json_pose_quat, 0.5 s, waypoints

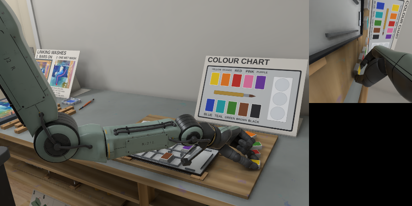R 407 -563 851, -9 -80 -60, 99 -12 2, 12, tips 19 35 148, 20 79 150, 8 52 82, -13 48 73. Camera -428 -471 1348, 91 23 -33, 21 -97 -8
{"arm": {"position": [0.407, -0.563, 0.851], "rotation": [0.305, 0.672, 0.589, -0.331], "gripper": 0.012, "thumb": [0.019, 0.035, 0.148], "index": [0.020, 0.079, 0.150], "middle": [0.008, 0.052, 0.082], "ring": [-0.013, 0.048, 0.073]}}

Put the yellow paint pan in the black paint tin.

{"arm": {"position": [0.409, -0.559, 0.872], "rotation": [0.309, 0.664, 0.597, -0.327], "gripper": 0.000, "thumb": [0.020, 0.044, 0.146], "index": [0.021, 0.069, 0.148], "middle": [0.008, 0.052, 0.077], "ring": [-0.013, 0.050, 0.068]}}
